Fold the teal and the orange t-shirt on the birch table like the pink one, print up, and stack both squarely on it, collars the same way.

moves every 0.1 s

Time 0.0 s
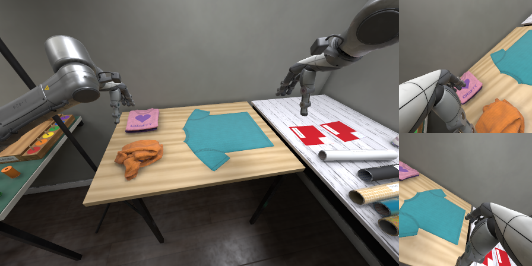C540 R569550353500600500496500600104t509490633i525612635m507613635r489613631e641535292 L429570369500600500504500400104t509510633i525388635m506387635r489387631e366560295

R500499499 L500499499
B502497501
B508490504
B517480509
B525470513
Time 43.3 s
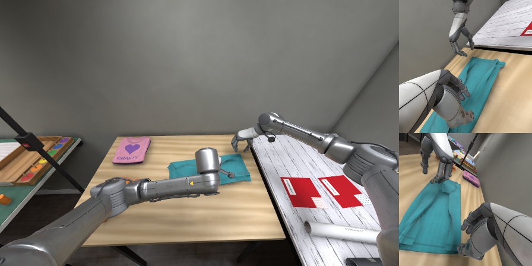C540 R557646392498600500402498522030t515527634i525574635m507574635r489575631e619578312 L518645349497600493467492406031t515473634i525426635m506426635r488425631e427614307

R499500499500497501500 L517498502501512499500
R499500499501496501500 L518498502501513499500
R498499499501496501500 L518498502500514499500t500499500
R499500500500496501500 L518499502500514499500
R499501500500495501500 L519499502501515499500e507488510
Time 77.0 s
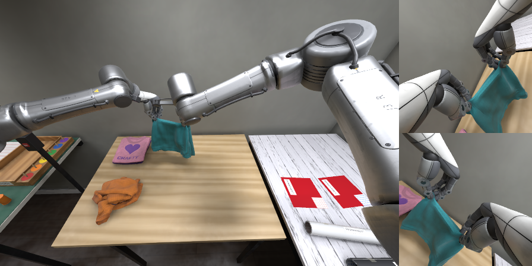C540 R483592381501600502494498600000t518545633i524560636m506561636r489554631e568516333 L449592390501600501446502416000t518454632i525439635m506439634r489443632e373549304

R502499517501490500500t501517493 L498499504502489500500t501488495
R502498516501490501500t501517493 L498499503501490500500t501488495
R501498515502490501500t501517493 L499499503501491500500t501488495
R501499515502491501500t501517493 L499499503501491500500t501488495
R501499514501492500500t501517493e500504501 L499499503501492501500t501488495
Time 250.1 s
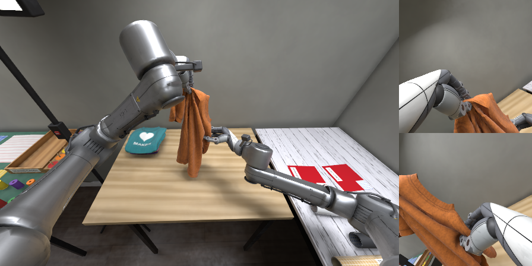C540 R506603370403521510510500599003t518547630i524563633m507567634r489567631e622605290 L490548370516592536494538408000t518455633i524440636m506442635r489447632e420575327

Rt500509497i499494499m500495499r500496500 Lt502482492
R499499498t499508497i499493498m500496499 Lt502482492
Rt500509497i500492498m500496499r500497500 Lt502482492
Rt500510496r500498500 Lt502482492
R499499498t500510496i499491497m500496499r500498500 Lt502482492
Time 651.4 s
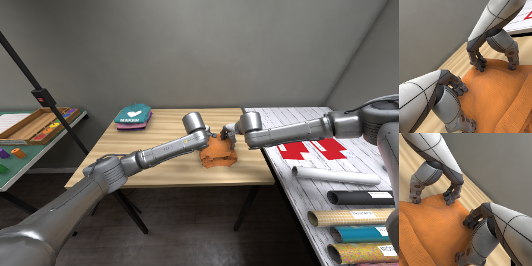C540 R537632391500600500465500594065t512511633i525591636m506591635r488592631e614546321 L506632390500600500471500404065t512490634i525408635m506409635r489408632e425599318

hold
hold
R495500496r501499500 L495500497
R491500493t500500501m501499500 L491500494
R489499492 L489499492i500501500m499500500
R489499492 L489499492
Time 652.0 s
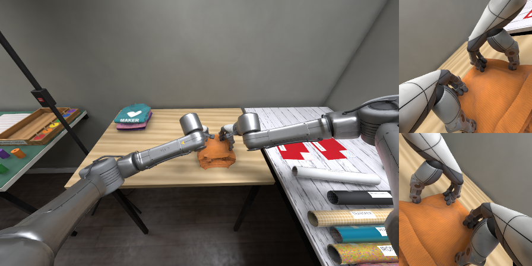C540 R534632389500600500465500594065t512511634i525591636m507591635r489591631e613547322 L503632388500600500471500404065t512490634i525408635m507409635r489408632e421600316

R488500492 L489500492500501500500
R488500491r500501500 L488500491
R487500490 L487499491
R485500489t500499500m499500500 L486499490
R484500489500501500500m499501500 L484500489
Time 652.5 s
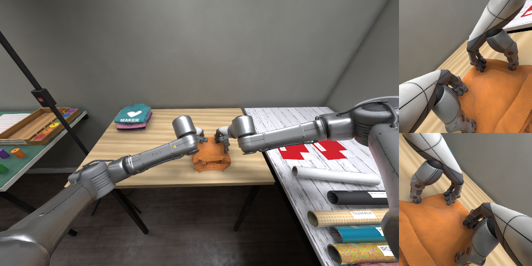C540 R527632385500600500465500594064t512511634i525591636m507591635r489592631e611549323 L497632383500600501470501405065t512490634i525409635m506409635r489408632e414602313

R484500489e490501507 L484500489
R483500488r499500500 L483500489e483500495
R482500487 L482499488m500500501
R482499486 L482499487
R481500486 L481500486
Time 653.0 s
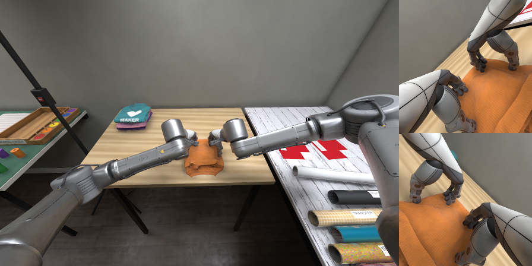C540 R519632379500600501466499594065t512510634i525591636m506592635r488592631e606549326 L488631378500600501470501405065t512490634i525409635m506408636r489408632e405602309

R481500486 L481500486
R481500486t500500499 L481500487
R481500486 L481500487m500500499
R481500486m501500500r501500500 L481500487
R481500487e485502507 L482500487
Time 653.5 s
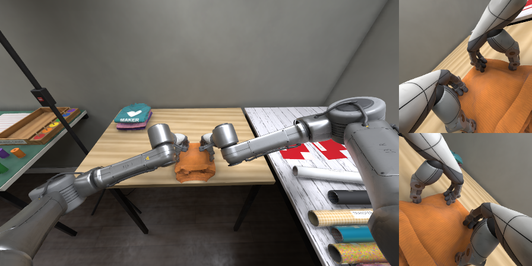C540 R508632371500600501465499594065t512511633i525591636m506592635r488592631e600552329 L477632370500600501470501405065t512490634i525409635m507409635r489408632e395603302

R483500488 L483499487499501501500
R483499488t500500501 L483500488
R484499488500501500500 L484500489
R485500488 L486500489500500500500
R486500489 L487500490
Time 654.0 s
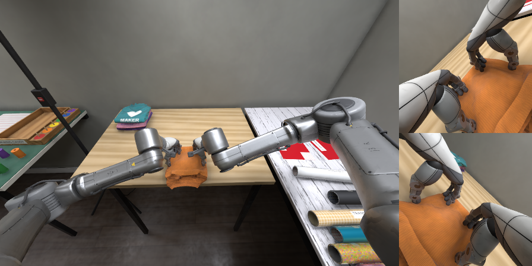C540 R499632365500600501466499594065t512511634i525591636m507591635r489592631e593554332 L469632364500600501469500405065t512490634i525409635m507408635r489408632e386603295

R488500491 L487500491
R489500491m500500501 L488500491
R489500491e489499504 L489499492
R490500492t500499500e488499504 L490499492
R490500493m499500500e490502503 L491500493
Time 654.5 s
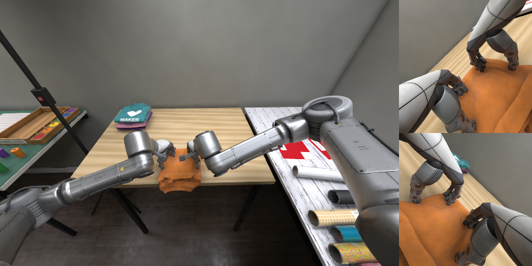C540 R493631361500600501466499594065t512511634i525591636m507591636r489592631e587554334 L463631360500600501469500405065t512490634i525409635m507408635r489408632e380602290

R492500493 L492500494
R496500495 L495500495m500501501
hold
R500500499
hold
Rm501500499
Rt500500499
hold
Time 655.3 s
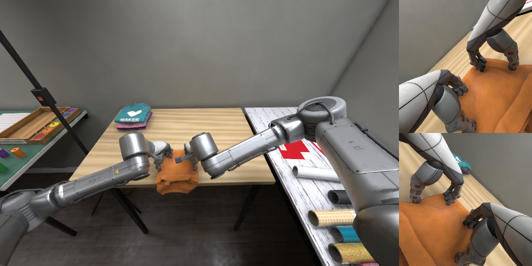C540 R490632359500600500466500594065t512510634i525591636m507591635r489592631e585555335 L460632358500600500469500405065t512490634i525409635m507409636r489408632e378601288

Lm500500499
Rr499500500
R501497499 L500497500
R501493499t500500501 L500493499
R501488499m500500501 L501489499
R501485499501500500500 L501486499501500500500
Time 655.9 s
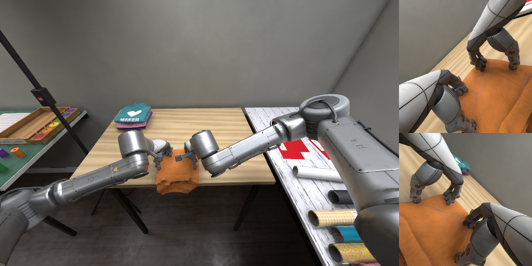C540 R491628358500600501466499594065t512510634i525591636m507592635r488592631e586553335 L460629358500600500469500405065t512490634i525409635m507409635r489408632e378600288

R502484500502499501500 L502484500e498491506
R503483500502499501500 L503483500502499499500
R505483500503500501500t500499500i500501500m500501500r500501500 L504483500502499499500t500501500i500499500m500499500r500499500
R507484500504500501500 L505483500504500499500
R510484501505499502500t500498500i500502500m500502500r500502500 L508484500506500498500t500502500i500498500m500498500r500498500
